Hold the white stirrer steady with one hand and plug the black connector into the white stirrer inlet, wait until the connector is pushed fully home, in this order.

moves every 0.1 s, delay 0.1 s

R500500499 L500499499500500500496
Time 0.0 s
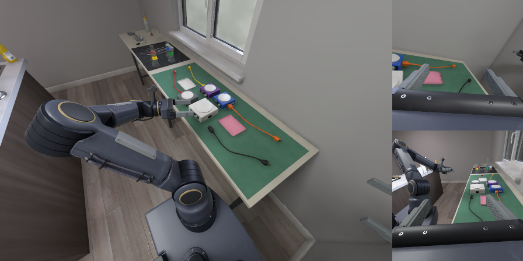C552 R602591269429507570570502571110e591547185 L494604365599507512514471405110e433554294

R496502504 L499501504500499502500
R491506511499501499494 L498504510499497504490
R484511520498502498500 L497506518499496507500
R480515526497502498495 L497508525498494509491
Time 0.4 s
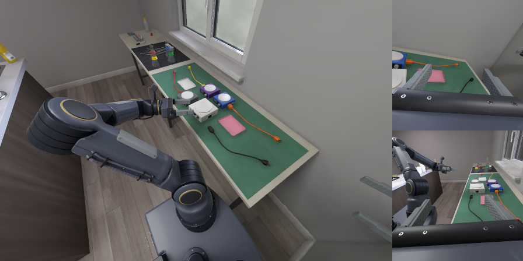C552 R601592271430508571571502571105e592547186 L494604367599510514516471406100e433553295

R475519533497502497500 L496510531498492511500
R473521537497503497495 L495512535498491513492
R471522540496503497500 L494512537497491514500
R470523540496503497495 L494513539497490514491
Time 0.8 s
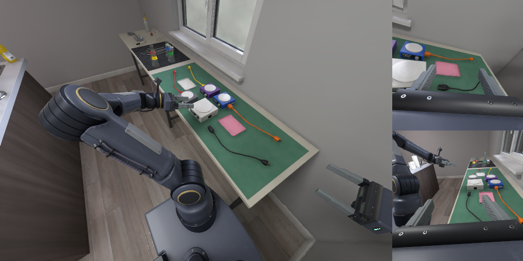C552 R589601287433514573573502568095e593547190 L492609382593528525533472410083e438550301

R470523540496504496500 L494513539497490515500
R470523540496504496495 L494513539497490515491
R469523541496504496500 L494513539497490515500
R470523541496504497496 L494514538498490515492
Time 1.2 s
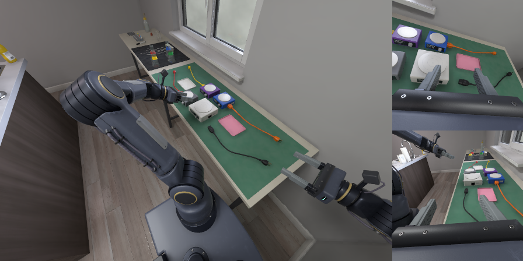C552 R577611304437521574576502564085e596549200 L490615399581547535550477417065e444548309

R469523541496503497500 L495514538498490515500
R470523540496503497495 L497514537497490515491
R471523540496504496500 L499515536497490515500
R471522540496504496495 L500515536497490515491
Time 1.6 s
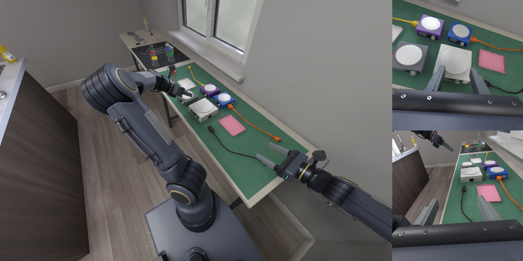C552 R564621322441529575579503561076e600554215 L488622415563565543565486425048e449548318

R470522540496504497500 L502516535497490515500
R469522541496503497495 L505517534498490515489e514509528
R470523540496503496500 L511520533499492512500e507517530
R471522540496504496496 L518522533499496506490e498529535
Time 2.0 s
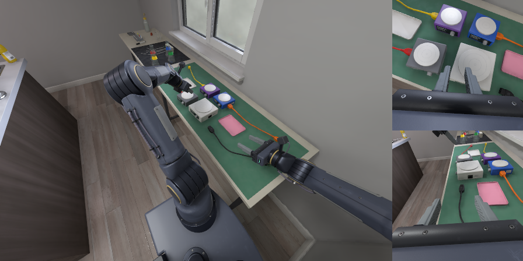C552 R552631339446536576582503557066e600561232 L490629430542577547576498435028e455551329

R471522540497504497500 L523524533e495537537
R470523541497504497495 L524525533500499500492e500537537
R471525540496504497500 L523523530
R473525539496503497497 L521519525
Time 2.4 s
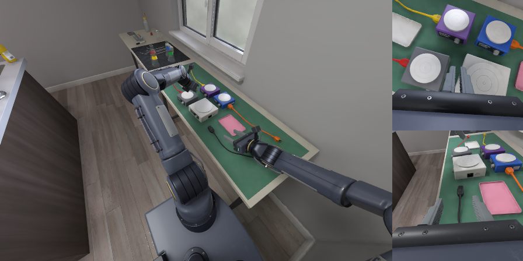C552 R539641356451543576585502553057e595570249 L500639444539579548578499437008e454565344

R476524536497503497500 L518517521e511526524
R480522532498503497497 L515514517501500500492e508524519
R483521527498503497500 L513511513e507522516
R487519523498503498500 L510508510e506518513
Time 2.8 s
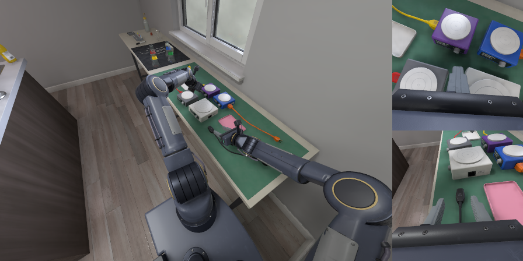C552 R531650369455548576586501550051e583578265 L506646453539579548578500437000e459575354

R491515518498502499500 L506505506e504513509
R493512513499501499500 Le502507505
R495507507500501499500
hold
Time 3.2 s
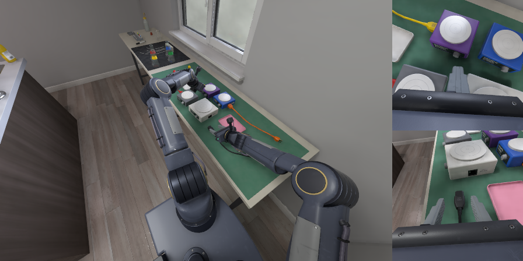C552 R526658377458551575587500548051e570581272 L510648456539579548578500437000e460580357

hold
hold
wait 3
R499499497 L499497498
hold
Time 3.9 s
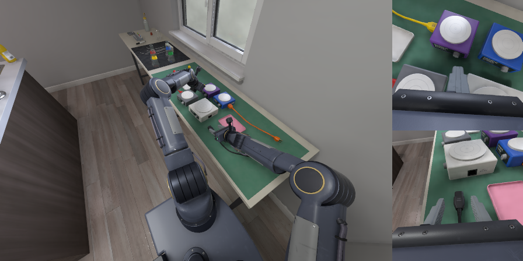C552 R526658378459551575588500548051e570582273 L510648456539579548578500437000e460579357

R500499497
hold
hold
R498504503500501500497 L501509499
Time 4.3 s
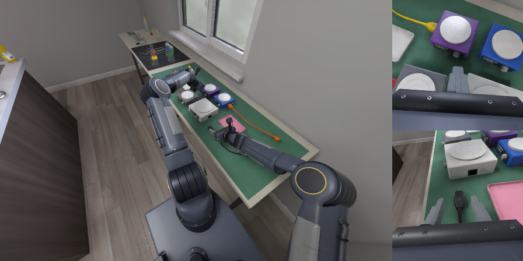C552 R526658378459551575588500548051e571582273 L509648456539579548578500437000e460579356

R496510507500502500496 L502519500
R494515509500502500500 L501526500500501500500
R495516510500502500500 L500526499
R496515508 L499522498
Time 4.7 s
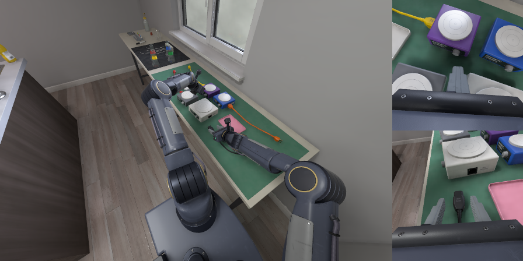C552 R525662381461552576589500546047e569587275 L510655456539579548577500437000e460583358

R496513505500501500500 L500517498
R498510502 L500508499
R499507500
R500503500
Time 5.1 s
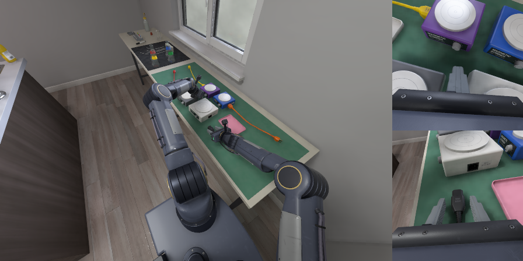C552 R523668384462552576589500545047e566592278 L510662456539579548577500436000e460587360

L500499498
hold
R499499497500500500460
R500499497500500500460
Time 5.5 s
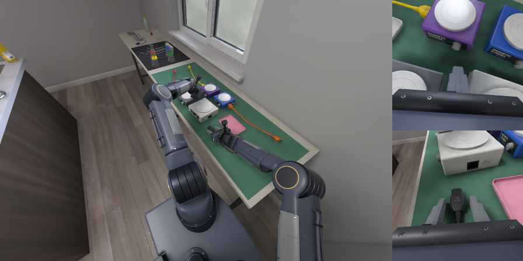C552 R523669385462552577589500545047e566593278 L510663456539579548577500436000e460587360

R500499498501500500460
hold
R499499498500500500461
hold
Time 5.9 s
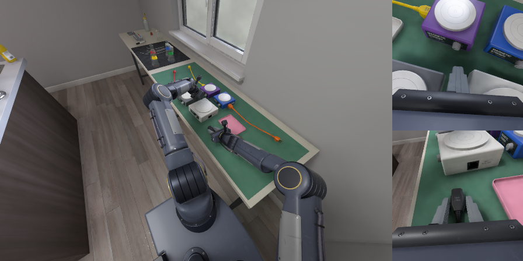C552 R523669384462551577589500545028e567594278 L510663456539579548577500436000e460587360

hold
hold
hold
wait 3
R504493499500501500500
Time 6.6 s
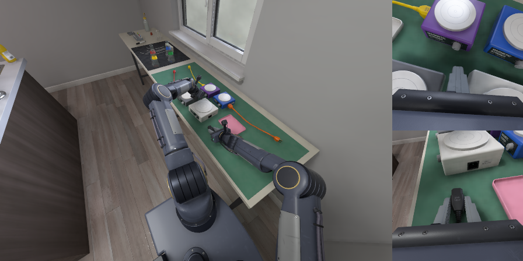C552 R523669384462552577589500545027e566593278 L510663456539579548577500436000e460587360

R509487500 L500498498
R514487501 L502498495
R516492502500501500500 L505498491
R516497502 L511499488500504500500
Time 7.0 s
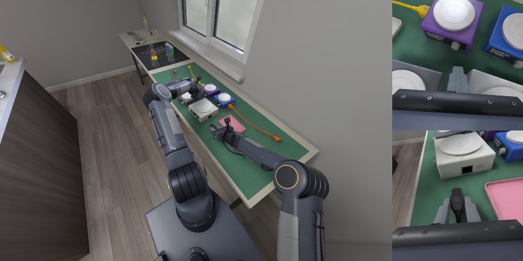C552 R527665385462552577590500544027e564589278 L511663455539578548577500436000e460587360

R513498501 L515499487500507500500
R507499500 L516500487499509500500
L519500484499510500500
L519500482499510500500
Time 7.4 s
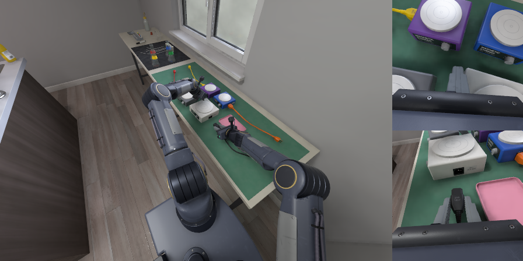C552 R532665386463552577590501543027e564589277 L515662452542578545572501431000e460586358

L517500482499510500500
L511500486
L504500493499503499500
L501500495
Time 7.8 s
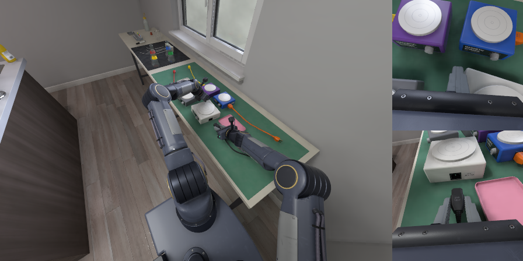C552 R532665386463552577590501543027e564589277 L520662448547579540564501423000e459587359

hold
R500499498 L500498496499500500500
L499491499
L497482501499500500514
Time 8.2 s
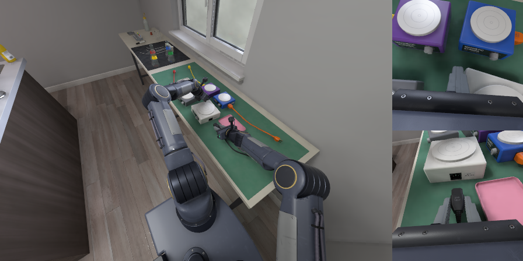C552 R532665386463552577590501543027e564589277 L520662448548579539563500422000e459587359

L496471498501499499507
L496469489502498499540
L496478472503497497540
L495490458504496496540
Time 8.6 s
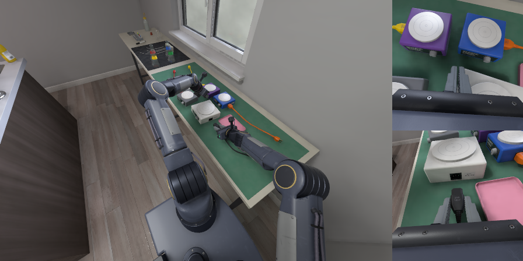C552 R532665386463552577590501543027e564589278 L519651446548577541564501424010e457581356

L494498455504496495540
L495499458503496495500
L496501465502497497500
R499499499 L496504471502499498500
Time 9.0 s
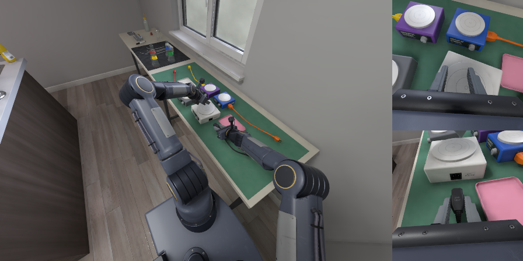C552 R532665387463552577590501543027e564589278 L517650431550572547569500427038e450570345

R497500504 L498508482
R494501509 L498512491
R492501512 L500512497
R493500512 L500511498
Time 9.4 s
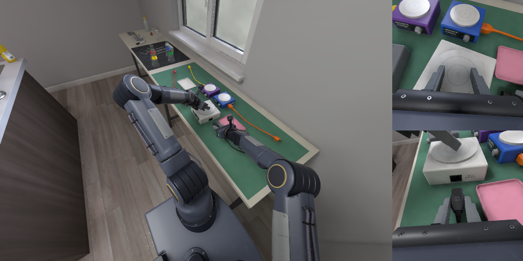C552 R530666389463552577590501543027e560590279 L516654422551571549569500428050e447568341

R495500509 L500508498
R496500506 L499511498
R498501503 L499514498
L498515498
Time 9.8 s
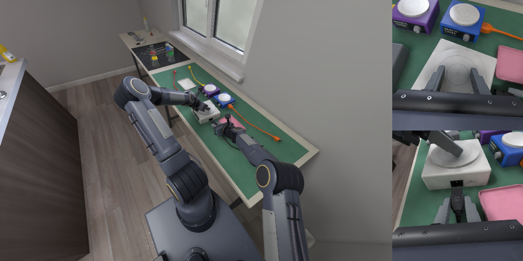C552 R529666394463552577590501543027e554594282 L516655423552569550569500428050e446570343

L498516498
R500499501
hold
hold
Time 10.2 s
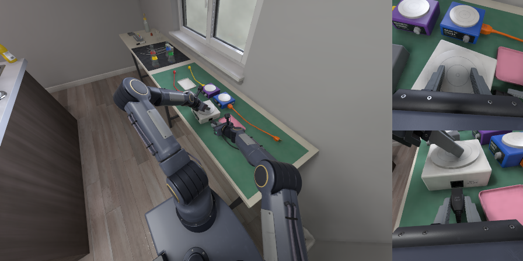C552 R528666395463552577590500543027e554595283 L517655424553568551569500428050e445571344

hold
hold
hold
R501500501
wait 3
R499500504
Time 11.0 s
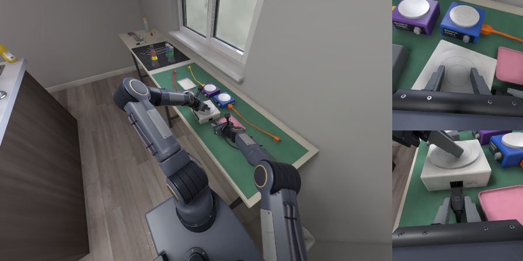C552 R528666395463552577590500543027e553595283 L517655424553568551569500428050e445571344

R497500507
R496500508
R497499506
R497499505
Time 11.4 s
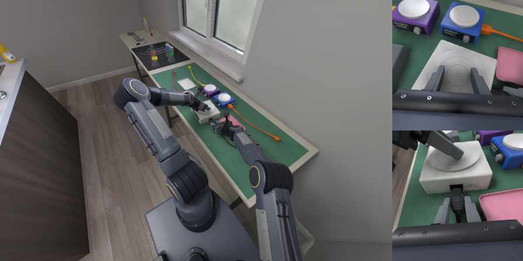C552 R527666397463552577590500543027e551598284 L517655424553568551569500428050e445571344

R498499505
R497499505
R497500505
R497499506
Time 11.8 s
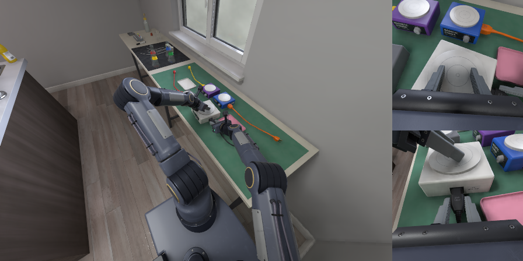C552 R526666399463552577590501543027e548600284 L516655424553568551569500428050e445571344

R497499506
R496499508
R494499509
R494499509501500500500
